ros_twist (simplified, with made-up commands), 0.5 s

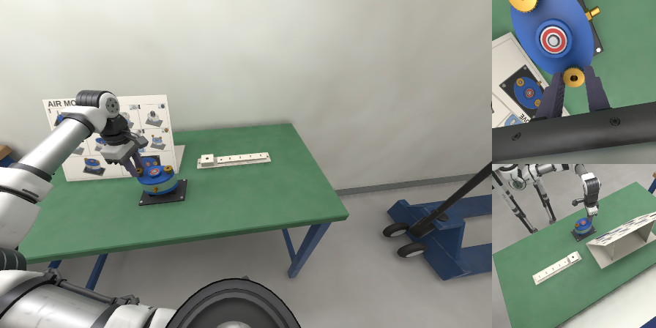R 717 273 131, 0 0 -100, -96 28 0, 26. Camera 251 -13 545, 72 -12 -69, -16 -99 0

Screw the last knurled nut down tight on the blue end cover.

twist: {linear: {x: 0.001, y: 0.000, z: 0.002}, angular: {x: 0.01, y: -0.01, z: -1.20}}
gripper: {position: 0.000}
